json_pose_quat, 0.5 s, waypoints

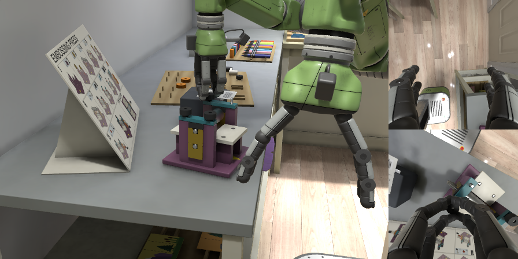R 452 172 937, 0 0 -100, -44 90 0, 0, tips 19 -7 147, 18 1 143, -18 8 147, -18 1 143. L 246 628 969, 9 23 -97, 99 -7 7, 126, tips 18 74 147, 18 -74 147, -18 -74 147, -18 74 147. Base. Camera 276 1134 1229, 20 -91 -36, -98 -22 0
{"right": {"position": [0.452, 0.172, 0.937], "rotation": [0.001, -0.225, 0.974, -0.002], "gripper": 0.000, "thumb": [0.019, -0.007, 0.147], "index": [0.018, 0.001, 0.143], "middle": [-0.018, 0.008, 0.147], "ring": [-0.018, 0.001, 0.143]}, "left": {"position": [0.246, 0.628, 0.969], "rotation": [0.056, -0.723, -0.679, -0.111], "gripper": 0.126, "thumb": [0.018, 0.074, 0.147], "index": [0.018, -0.074, 0.147], "middle": [-0.018, -0.074, 0.147], "ring": [-0.018, 0.074, 0.147]}, "base": [0.000, 0.000, 0.000]}

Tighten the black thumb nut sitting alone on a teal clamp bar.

{"right": {"position": [0.452, 0.171, 0.938], "rotation": [0.001, 0.299, 0.954, -0.002], "thumb": [0.018, 0.026, 0.125], "index": [0.018, -0.035, 0.115], "middle": [-0.018, -0.035, 0.113], "ring": [-0.018, 0.036, 0.114]}, "left": {"position": [0.246, 0.629, 0.969]}}
